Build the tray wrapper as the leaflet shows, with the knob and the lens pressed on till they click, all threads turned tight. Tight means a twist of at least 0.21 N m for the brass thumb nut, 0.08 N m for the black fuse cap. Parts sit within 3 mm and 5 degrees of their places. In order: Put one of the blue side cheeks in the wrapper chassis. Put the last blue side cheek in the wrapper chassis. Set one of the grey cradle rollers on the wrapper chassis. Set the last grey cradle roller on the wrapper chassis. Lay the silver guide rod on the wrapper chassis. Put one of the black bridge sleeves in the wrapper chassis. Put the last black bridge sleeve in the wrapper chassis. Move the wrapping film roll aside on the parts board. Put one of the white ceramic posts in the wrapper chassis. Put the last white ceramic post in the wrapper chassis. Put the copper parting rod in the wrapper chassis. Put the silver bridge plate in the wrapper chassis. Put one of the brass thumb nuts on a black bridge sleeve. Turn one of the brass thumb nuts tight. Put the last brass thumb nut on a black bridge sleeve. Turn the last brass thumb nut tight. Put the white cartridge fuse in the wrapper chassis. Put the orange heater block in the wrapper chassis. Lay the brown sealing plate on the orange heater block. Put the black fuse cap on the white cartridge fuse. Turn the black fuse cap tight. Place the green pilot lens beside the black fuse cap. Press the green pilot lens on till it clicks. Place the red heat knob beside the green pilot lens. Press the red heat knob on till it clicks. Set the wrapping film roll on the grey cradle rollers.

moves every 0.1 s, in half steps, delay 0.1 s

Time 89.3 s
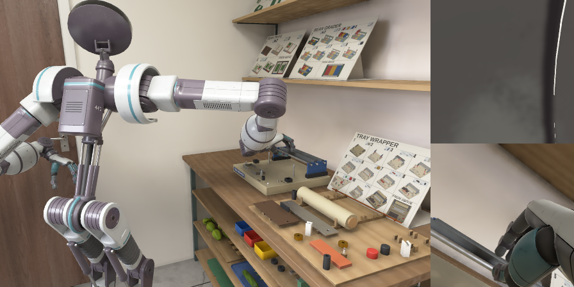C514 R593607642571566525561425525013t522541653i530575655m506576654e548526527 L306637620517589457402520503093t521499653i530385654m506385654e249598541

R495472444498500506500t500491500i500508500m500508500
R496484418497500510500t500494500
R496494398495500512500e468436424
R492502383493500514500e460430420
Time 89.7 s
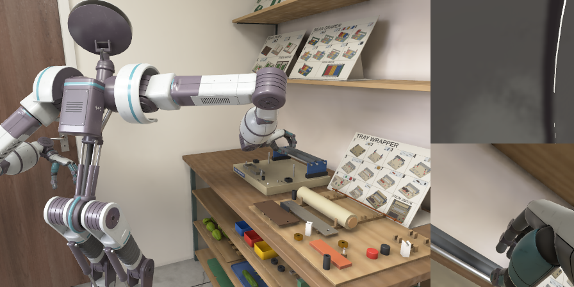C514 R591601630568569524564428526030t522533653i530583655m506583654e544516517 L306637620517589457402520503093t521499653i530385654m506385654e249598541

R490506379495500516500e454426421
R493506377495500516500
R492506379493500516500
R492506379493500516500
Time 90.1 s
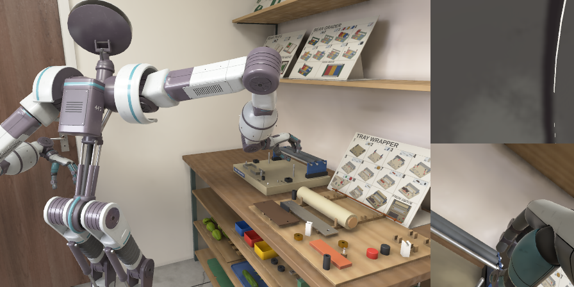C514 R589602604560577521571436529032t521532653i530584655m506584654e535500500 L306637620517589457402520503093t521499653i530385654m506385654e249598541

R492508379495500516500
R493508377495500514500
R493510377493502516500
R493510377493504516500
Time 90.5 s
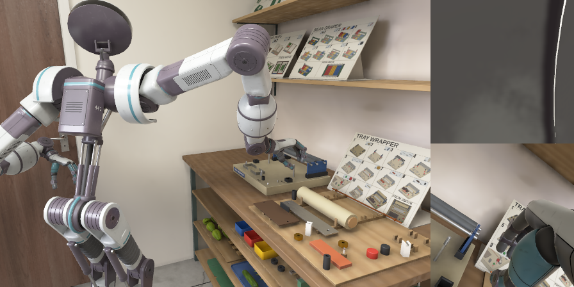C514 R587604577552584518578445531032t521532653i530584655m506584654e523485488 L306637620517589457402520503093t521499653i530385654m506385654e249598541

R492510379495510516500
R490510381497518516500
R490512381497526516500
R492512381495534516500e474462499
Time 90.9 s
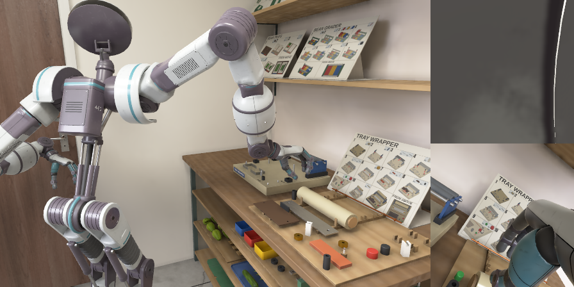C514 R584607551543590512585456527032t521532653i530584655m506584654e511475480 L306637620517589457402520503093t521499653i530385654m506385654e249598541

R494512384497542516500e485462511
R492512385497544516500e489466513
R492512385499546516500e491470514
R492514383499546516500e495474516
